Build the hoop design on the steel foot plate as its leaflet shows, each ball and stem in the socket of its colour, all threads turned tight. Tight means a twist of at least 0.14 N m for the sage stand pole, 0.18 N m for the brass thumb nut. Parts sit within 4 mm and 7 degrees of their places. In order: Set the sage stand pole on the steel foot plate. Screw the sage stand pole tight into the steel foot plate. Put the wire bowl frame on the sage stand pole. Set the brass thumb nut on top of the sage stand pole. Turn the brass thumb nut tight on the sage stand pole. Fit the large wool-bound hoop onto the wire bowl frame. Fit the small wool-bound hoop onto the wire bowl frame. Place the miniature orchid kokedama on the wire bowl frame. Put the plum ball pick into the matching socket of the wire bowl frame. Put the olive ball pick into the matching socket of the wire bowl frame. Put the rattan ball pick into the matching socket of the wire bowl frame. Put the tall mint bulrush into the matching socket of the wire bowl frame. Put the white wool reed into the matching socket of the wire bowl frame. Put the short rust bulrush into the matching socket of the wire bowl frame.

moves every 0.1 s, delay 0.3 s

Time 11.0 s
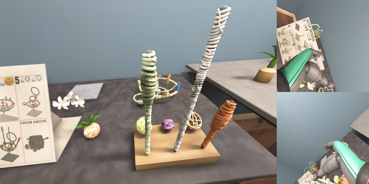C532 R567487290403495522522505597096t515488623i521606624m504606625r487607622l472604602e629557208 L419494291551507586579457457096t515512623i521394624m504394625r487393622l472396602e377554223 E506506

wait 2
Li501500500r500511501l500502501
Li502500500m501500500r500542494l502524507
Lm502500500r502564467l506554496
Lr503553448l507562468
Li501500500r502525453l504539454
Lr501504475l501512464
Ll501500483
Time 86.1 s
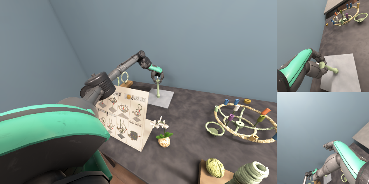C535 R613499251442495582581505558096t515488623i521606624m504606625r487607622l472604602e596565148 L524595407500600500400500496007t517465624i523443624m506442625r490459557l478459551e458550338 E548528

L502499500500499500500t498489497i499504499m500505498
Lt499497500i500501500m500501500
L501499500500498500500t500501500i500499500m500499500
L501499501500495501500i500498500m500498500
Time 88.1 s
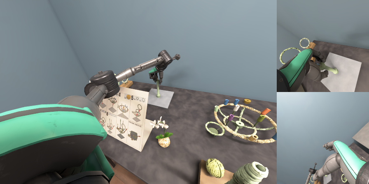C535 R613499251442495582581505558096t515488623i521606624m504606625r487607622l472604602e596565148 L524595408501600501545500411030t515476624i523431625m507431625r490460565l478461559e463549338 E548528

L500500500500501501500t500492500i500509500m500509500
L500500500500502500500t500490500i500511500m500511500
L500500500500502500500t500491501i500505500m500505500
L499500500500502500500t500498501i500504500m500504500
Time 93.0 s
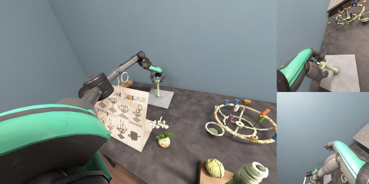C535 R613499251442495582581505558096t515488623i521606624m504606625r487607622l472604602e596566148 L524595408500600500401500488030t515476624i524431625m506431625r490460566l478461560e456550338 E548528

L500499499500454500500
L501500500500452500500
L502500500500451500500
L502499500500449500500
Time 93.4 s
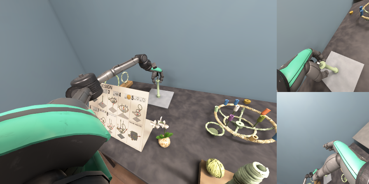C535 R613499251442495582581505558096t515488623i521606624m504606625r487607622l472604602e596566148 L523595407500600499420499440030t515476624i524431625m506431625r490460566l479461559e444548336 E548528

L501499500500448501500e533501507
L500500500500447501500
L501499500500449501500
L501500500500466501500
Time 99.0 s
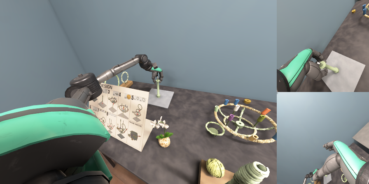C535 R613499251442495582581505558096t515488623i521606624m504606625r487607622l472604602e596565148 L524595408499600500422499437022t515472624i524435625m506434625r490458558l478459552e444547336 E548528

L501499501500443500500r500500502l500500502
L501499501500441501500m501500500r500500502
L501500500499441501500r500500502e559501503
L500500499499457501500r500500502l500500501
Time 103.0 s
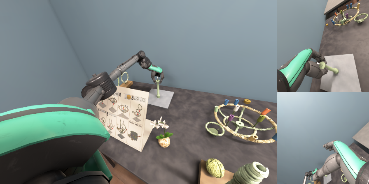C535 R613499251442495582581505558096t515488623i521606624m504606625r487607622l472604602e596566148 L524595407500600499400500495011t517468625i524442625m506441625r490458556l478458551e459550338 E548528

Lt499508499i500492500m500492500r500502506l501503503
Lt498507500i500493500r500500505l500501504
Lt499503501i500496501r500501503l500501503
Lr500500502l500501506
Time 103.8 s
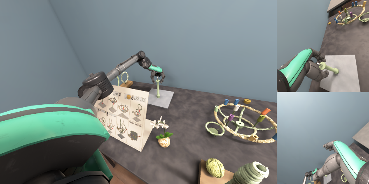C535 R613499251442495582581505558096t515488623i521606624m504606625r487607622l472604602e596565148 L524595408500600500401500488030t515476625i524431626m506431625r490459562l478461557e456549338 E548528

L499499500r500500502
Lr500500502
hold
L500500500500489501500
L500500500500471501500
L499500500500458500500
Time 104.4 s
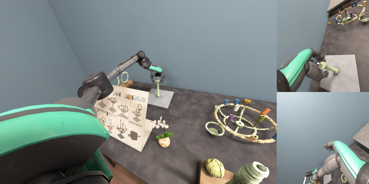C535 R613499251442495582581505558096t515488623i521606624m504606625r487607622l472604602e596565148 L524595408500600500401500488030t515476625i524431626m507431626r490459565l478461559e456549338 E548528

L499499499500455500500
L500500499500455500500
L501500500500453500500
L501499500500453500500
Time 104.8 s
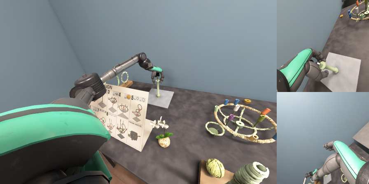C535 R613499251442495582581505558096t515488623i521606624m504606625r487607622l472604602e596566148 L524595408499600500411499454030t515476625i524431626m507431626r490459566l478461559e447549336 E548528

L501499500501469500500e509497503
L500499501501487500500
hold
hold
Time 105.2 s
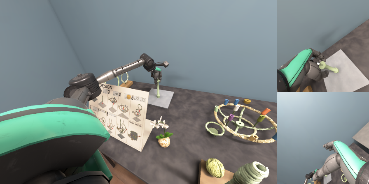C535 R613499251442495582581505558096t515488623i521606624m504606625r487607622l472604602e596566148 L524595407500600499459499409030t515476625i524431626m507431626r490459566l478461559e444548336 E548528

L500500499499501500500t500497500i500503500m500503500
L500500499499502500500t500491500i500509500m500509500
Lt500495500i500505500m500503500
L500499500500502500500t500492498i499504499m500504498r500500499l501500499
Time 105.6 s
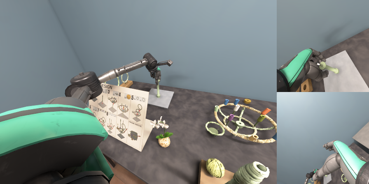C535 R613499251442495582581505558096t515488623i521606624m504606625r487607622l472604602e596565148 L524595408500600500470500405030t515476625i524431626m507431626r490459566l478461559e445547336 E548528

L500499500t500498500i500503500m500503500r500501500l501500500
L500499500500502500500t500496500i500505500m500505500
Lt500503500r500500501
L500500500500504500500t500496499i500502499m500501499
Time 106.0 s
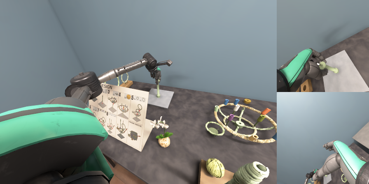C535 R613499251442495582581505558096t515488623i521606624m504606625r487607622l472604602e596565148 L524595407500600499467499406017t515469624i524437625m507436625r490459566l478461559e445547336 E548528

L500500500500517500500t501489496i499504498m499503498r500499498l500499498
L499500500500531500500t501486496m499504497r500500497l500500497
L499500500500539500500t500490497m500503498l501500497
L499499501500543500500t499490497i499504498m500503498r500500497l501500497
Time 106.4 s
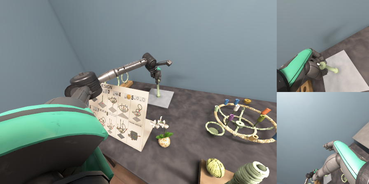C535 R613499251442495582581505558096t515488623i521606624m504606625r487607622l472604602e596565148 L524595407500600499464499407013t515469624i524441626m506441625r490460566l479461559e445547336 E548528

L500499501500545499500t499489497i499506498m500504498r500500497
L500499501500543498500t499487496i499507498m500505498l500500498
L500499500500527498500t499485495i499507498m500506498r500500497l500500498
L500499500500510499500l500500498
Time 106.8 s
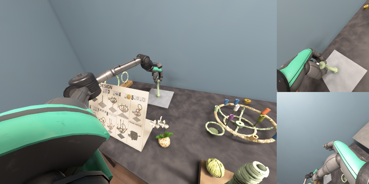C535 R613499251442495582581505558096t515488623i521606624m504606625r487607622l472604602e596565148 L524595407499600499422498438009t517465623i523442625m506441624r490460563l479461556e444547336 E548528

L500499500500502500500t499484494i498508497m500507497r499500497l500499498
Lr499499498l500499498
Lt499488496i499507498m500506498r500499499
Lt500496499i500502499m500502499r500500501l500501500
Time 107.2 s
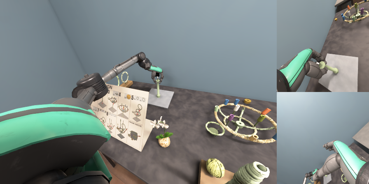C535 R613499251442495582581505558096t515488623i521606624m504606625r487607622l472604602e596565148 L524595407500600500404500473008t517465623i524442625m506442624r491460559l479461554e450549337 E548528

L500499500500499501500t500501500i500499500m500499500r501501501l500501501
L500499500500498501500t500501500i500498500m500498500
L500499500500495500500t500501500i500498500m500498500
L500499500500481500500t500502500i500498500m500497500
L500500500500465501500t499505500i500493500m500494500r500500501l501500501e480492496
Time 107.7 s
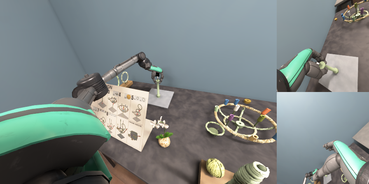C535 R613499251442495582581505558096t515488623i521606624m504606625r487607622l472604602e596565148 L524595407500600500404500473011t517467624i524441625m506441624r491460559l478461553e450549337 E548528

L500500500500456501500t499509500i500492500m500493500r499500503l500500503
L500499500500454500500t499506501m500494501
L501500500500453500500i500496500m500496501
L501499500500451500500r500500502l500500502
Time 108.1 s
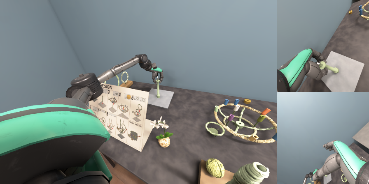C535 R613499251442495582581505558096t515488623i521606624m504606625r487607622l472604602e596566148 L524595408499600500419499441019t517470624i524437625m506436624r491460559l479461553e445548336 E548528

L501499500500449500500t499500500r500500502
L500500500500449501500r500500502e534500507
L500500500500449501500r500500502l501500502
L500499501500449501500r500500502
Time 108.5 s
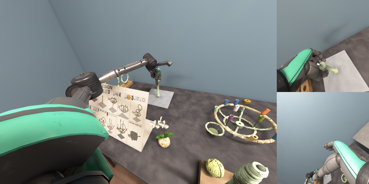C535 R613499251442495582581505558096t515488623i521606624m504606625r487607622l472604602e596566148 L524595408500600499476499403029t516475625i524431625m506431625r490460562l478461556e446547336 E548528

L500499500499464502500r500500502
L500500499499484502500l500500501
Ll500500501
hold
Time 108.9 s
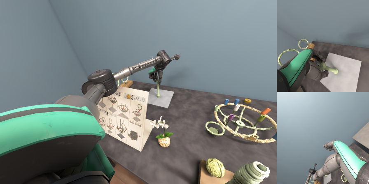C535 R613498251442495582581505558096t515488623i521606624m504606625r487607622l472604602e596565148 L524595408501600500546499411029t515475625i524431625m506431625r490460565l479461558e461547338 E548528

L500500499t500498500m500501500
Lt500492500i500505501m500506500
L501500499500501500500t500489500i500510501m500511500
L500499500500502500500t500494500i500511500m500507500
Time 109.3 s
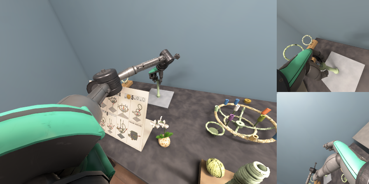C535 R613498251442495582581505558096t515488623i521606624m504606625r487607622l472604602e596565148 L524595408500600499553500415029t515475625i524431625m506431625r490460566l479461559e466547338 E548528

Li500506500m500505500
L499499500500501500500t500496498i499501499m500500499
L499500500500502500500t501489496i499502498m500503498r500499498l500500498
Lt502482494i499506497m500506497r500500497
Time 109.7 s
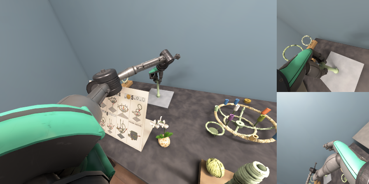C535 R613498251442495582581505558096t515488623i521606624m504606625r487607622l472604602e596565148 L524595408500600499551500414013t515469625i524441626m506440625r490460566l479461559e466547338 E548528

L499499501500502500500t502480493i499507497m499507497l501500497
L499498501500516500500r500500497
L499498501500535499500r500500497l501499498
L499499501500548499500l501500498e456495497
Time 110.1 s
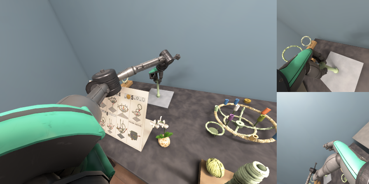C535 R613498251442495582581505558096t515488623i521606624m504606625r487607622l472604602e596565148 L524595408500600499549500413009t516466624i523442624m506441624r490460564l479461558e465548338 E548528

L499498501500554499500t500483494r500500497l500500498
L499498501500555499500l500500498
L499498501500553499500
L500498501500550499500t497483494r500499498l500499498
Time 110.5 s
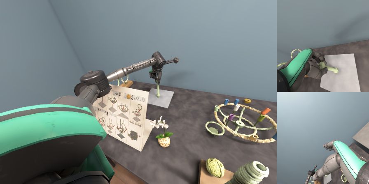C535 R613498251442495582581505558096t515488623i521606624m504606625r487607622l472604602e596565148 L524595407499600499498499400008t517465624i523443624m505442624r490460561l479460555e454547338 E548528

L500498500500548498500
L501498500500547498500t493484494i499507498m501504498r500499498l500499498
L501498500500547498500
L501498500499548499500t490486495m501505498r499499499l500499499
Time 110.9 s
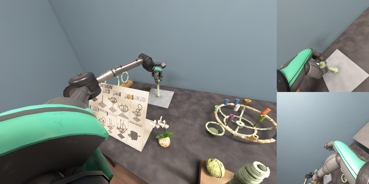C535 R613498251442495582581505558096t515488623i521606624m504606625r487607622l472604602e596565148 L524595407498600500430498428006t521464623i523442624m505443624r490460558l479460553e444547336 E548528

L502498499499538499500
L503498497499520499500t489486494i498510496m501503498r499499499
hold
Li498510497m501500500r500498499
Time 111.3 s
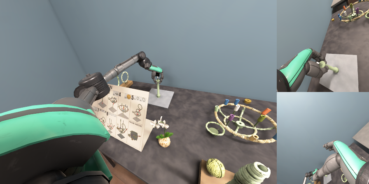C535 R613498251442495582581505558096t515488623i521606624m504606625r487607622l472604602e596565147 L523595407499600501401499486006t521463623i524441625m505444623r490459557l478459551e452549337 E548528

hold
L500499499500500500500
hold
Lt500486495i498511496
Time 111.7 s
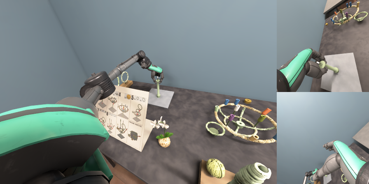C535 R613498251442495582581505558096t515488623i521606624m504606625r487607622l472604602e596565147 L523595407500600501400500496006t515464623i524440625m506445623r490457556l478458551e458549338 E548528

L501499498
L500499500500500500500
Lt502486495i497511496
hold
Lt502484495i497513495m500502499
L500499499t501489497i498510497m500501500
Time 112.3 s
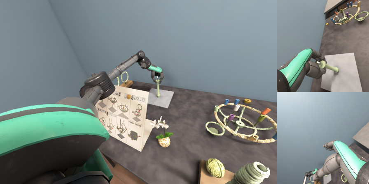C535 R613499251442495582581505558096t515488623i521606624m504606625r487607622l472604602e596565148 L523595408500600501400500495006t512463623i525440625m506445623r490457556l478458551e457549338 E548528

L502498497t500497499i500503499
L503498496499500501500t500501500i500499500m500499500
Lt500501500i500498500m500498500
L502498496499496500500t500501500i500498500m500497500
L501497496500483500500t500502499i500497500m500496500
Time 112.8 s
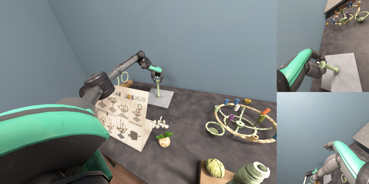C535 R613499251442495582581505558096t515488623i521606624m504606625r487607622l472604602e596565147 L523595408500600501400500494007t512464623i525440625m506445623r490457556l478458551e457549338 E548528

L501498497500470500500t502505499i500494500m501491500r500501502l500501501
L501498498500462500500t503508500i500493500m501488501r500502504l500501503
L501498499500460500500t504509500i499495500m501488501r500503505l500501503
L501499499500459499500t503505501m500495501r500501506l501502506
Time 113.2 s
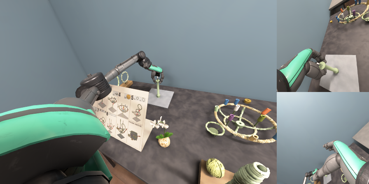C535 R613499251442495582581505558096t515488623i521606624m504606625r487607622l472604602e596565148 L524595407499600500402500478014t511468623i524437625m506441624r490457556l478458551e453549337 E548528

L501499499500463499500t501502501l500500503
L500498500500477499500t500499501m499501501r500500504l500500503
L500499500l500500502
Lr500500502l501501503
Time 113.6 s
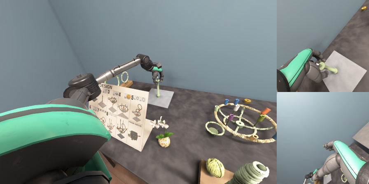C535 R613499251442495582581505558096t515488623i521606624m504606625r487607622l472604602e596565148 L524595407500600500431500428031t515477624i524431625m507430624r490459562l478461556e443548336 E548528

Lr500500502
hold
hold
hold
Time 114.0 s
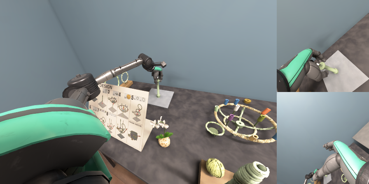C535 R613499251442495582581505558096t515488623i521606624m504606625r487607622l472604602e596565148 L524594407501600500441501420030t515476624i523431625m506430625r490459565l478461559e442548335 E548528

L501500499
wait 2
Lt500499500m500501500
Lt500495500i500504500m500505500
hold
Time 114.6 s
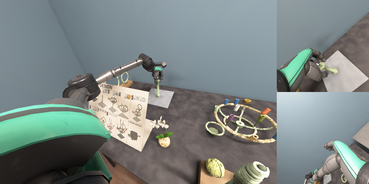C535 R613499251442495582581505558096t515488623i521606624m504606625r487607622l472604602e596565148 L525594406501600500440501420030t515475624i523431625m506430625r490459566l479461560e443548335 E548528

Lt500495500i500504500m500505500
Lt500496500i500504500m500505500
Lt500496500i500504500m500505500
Lt500496500i500504500m500505500
Lt500496500i500505500m500501500
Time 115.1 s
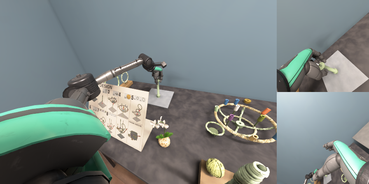C535 R613499251442495582581505558096t515488623i521606624m504606625r487607622l472604602e596565148 L525594406501600500440500420020t515470624i523435625m506436625r490459566l479461560e443548335 E548528

Lt500501500i500505500
Lt500501500i500505500
Li500505500
Li500505500
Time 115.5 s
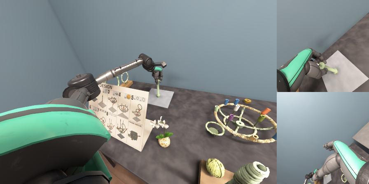C535 R613499251442495582581505558096t515488623i521606624m504606625r487607622l472604602e596565148 L525594406501600500440501420013t515467625i524440625m506438626r490459566l479461560e443548335 E548528

Lt500497499i500501499m500502499
L499499500t502481494i498507497m500509496r500500498l500500498
Lt503470488i497512494m500514493r500500497l501500497
Lt503470487i497514494m499516493
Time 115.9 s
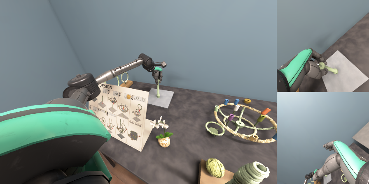C535 R613499251442495582581505558096t515488623i521606624m504606625r487607622l472604602e596565148 L525594406501600500440501420012t515469625i524445626m506438626r490459566l479461560e443548335 E548528

Lm499516492r500500497l501499497
Lr500500497
Lt503469485i497513494m499518491l500500498
Lt504466482i496515493m499520490r500500497l500500498
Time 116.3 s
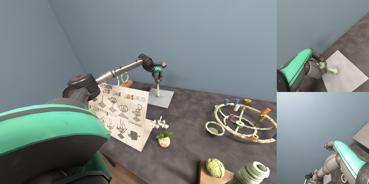C535 R613499251442495582581505558096t515488623i521606624m504606625r487607622l472604602e596565148 L524595406501600500440501420005t516464623i524447624m506440625r490460564l479461557e442548335 E548528

Lt504462479i495516492m500522488l500500498
Li495513493r500499497l500499498
L500497502499500500500t504464480r500499497l500499498
L501497501499501500500i494512494l500499498
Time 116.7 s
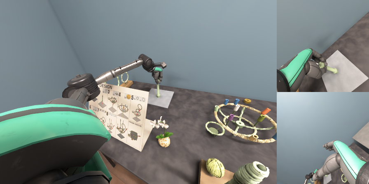C535 R613498251442495582581505558096t515488623i521606624m504606625r487607622l472604602e596565148 L524595406501600500440501420001t516462623i524450623m501442624r490460560l479460554e442548335 E548528

L501497501499511500500
L500497500499527500500i493510495r499499499l500499499
L499497500499538499500e507499502
L499497500499541499500t499466481i494515492
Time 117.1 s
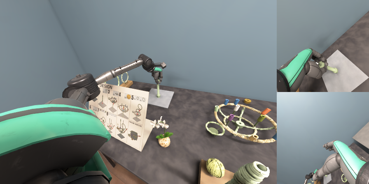C535 R613498251442495582581505558096t515488623i521606624m504606625r487607622l472604602e596565148 L524595406500600500438500421000t517462623i526451622m502441624r490459557l478459552e442548335 E548528

L500497501499532499500t496469482m504520488r500499499
Lt495470483i498522489m504522487
L499496501499504499500
Lt492469482i498519490m501522487
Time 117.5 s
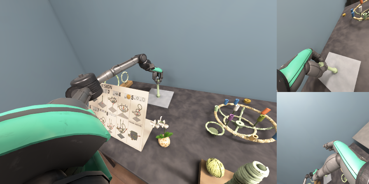C535 R613499251442495582581505558096t515488623i521606624m504606625r487607622l472604602e596565148 L524595406499600501408500462000t522458622i520445624m501441625r490458556l478458551e445548336 E548528

Lt493470483i496515493
Lt495485494i498507497m501511495
Lt501500500i501500500m501500500
Lt500501500i500499500m500499500
Lt499501500i500499500m500499500
